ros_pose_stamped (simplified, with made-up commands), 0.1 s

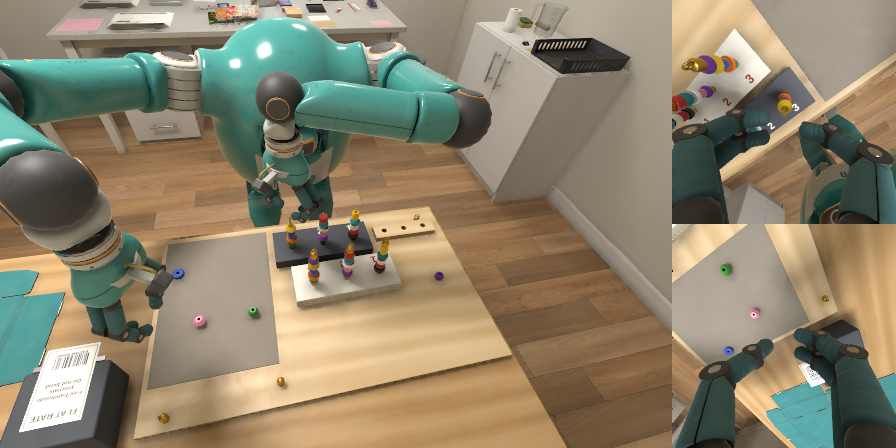R 560 -282 173, 0 0 -100, 89 -46 0, 22, tips 0 -21 146, 12 19 147, -12 19 147. L 373 -48 147, 2 1 -100, -71 -71 -2, 28, tips 0 24 130, 12 -21 131, -12 -22 131. Base. Camera 840 -95 622, -65 20 -74, 24 97 5
right_pose: {position: {x: 0.5596, y: -0.2817, z: 0.1731}, orientation: {x: -0.855, y: -0.519, z: -0.002, w: 0.000}}
right_gripper: {position: 0.0225}
right_thumb: {thumb_x: 0.0000, thumb_y: -0.0205, thumb_z: 0.1459}
right_index: {index_x: 0.0115, index_y: 0.0190, index_z: 0.1466}
right_middle: {middle_x: -0.0115, middle_y: 0.0191, middle_z: 0.1470}
left_pose: {position: {x: 0.3729, y: -0.0476, z: 0.1474}, orientation: {x: -0.924, y: 0.382, z: -0.006, w: 0.006}}
left_gripper: {position: 0.0282}
left_thumb: {thumb_x: 0.0000, thumb_y: 0.0238, thumb_z: 0.1296}
left_index: {index_x: 0.0115, index_y: -0.0212, index_z: 0.1307}
left_middle: {middle_x: -0.0115, middle_y: -0.0218, middle_z: 0.1309}
base: {forward: 0.0000, left: 0.0000, turn_left: 0.000}

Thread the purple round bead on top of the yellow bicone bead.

right_pose: {position: {x: 0.5596, y: -0.2818, z: 0.1730}, orientation: {x: -0.855, y: -0.519, z: -0.002, w: 0.000}}
right_index: {index_x: 0.0115, index_y: 0.0192, index_z: 0.1470}
right_middle: {middle_x: -0.0115, middle_y: 0.0190, middle_z: 0.1471}
left_pose: {position: {x: 0.3729, y: -0.0474, z: 0.1643}, orientation: {x: -0.924, y: 0.382, z: -0.005, w: 0.007}}
left_gripper: {position: 0.0287}
left_thumb: {thumb_x: 0.0000, thumb_y: 0.0243, thumb_z: 0.1296}
left_index: {index_x: 0.0115, index_y: -0.0214, index_z: 0.1306}
left_middle: {middle_x: -0.0115, middle_y: -0.0224, middle_z: 0.1308}
